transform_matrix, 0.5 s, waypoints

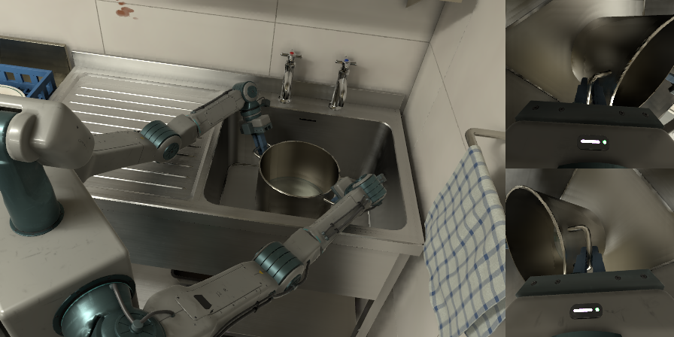R 845 -30 190, 18 52 -84, 15 -85 -50, 9. L 805 285 187, 3 -55 -84, 18 -82 54, 9. Camera 22 -548 1197, 48 54 -69, 79 -61 7
right matrix: 0.972 0.150 0.182 0.845 0.035 -0.855 0.518 -0.030 0.233 -0.497 -0.836 0.190; gripper: 0.009
left matrix: 0.983 0.181 0.027 0.805 0.166 -0.821 -0.546 0.285 -0.077 0.542 -0.837 0.187; gripper: 0.009

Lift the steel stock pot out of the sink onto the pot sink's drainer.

right matrix: 0.966 0.171 0.192 0.845 0.046 -0.850 0.525 -0.030 0.253 -0.499 -0.829 0.208; gripper: 0.000
left matrix: 0.983 0.179 0.039 0.804 0.170 -0.818 -0.550 0.285 -0.066 0.547 -0.834 0.201; gripper: 0.000
